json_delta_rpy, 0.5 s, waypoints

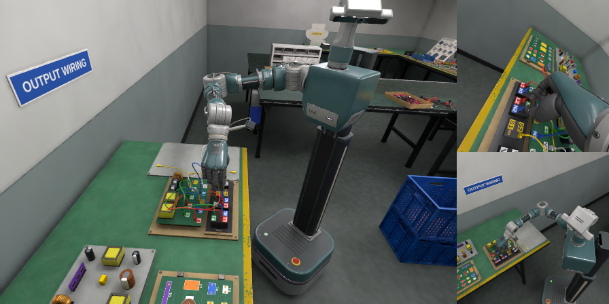R 563 -6 917, -4 13 -99, 74 67 6, 5, tips 15 33 124, 15 61 126, 6 46 85, -11 41 77, -22 40 67. Base. Camera 942 457 1425, -55 -64 -54, -78 62 5

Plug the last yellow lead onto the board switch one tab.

{"arm": {"position": {"x": 2.8, "y": -20.0, "z": 81.0}, "rotation": {"roll": -0.8, "pitch": -0.2, "yaw": 0.9}, "thumb": {"thumb_x": -0.5, "thumb_y": -0.4, "thumb_z": -0.3}, "index": {"index_x": -0.2, "index_y": 0.3, "index_z": -0.1}, "middle": {"middle_x": 0.0, "middle_y": 0.8, "middle_z": 4.2}, "ring": {"ring_x": 0.0, "ring_y": 1.9, "ring_z": 5.9}, "little": {"little_x": 0.0, "little_y": 1.9, "little_z": 3.9}}}
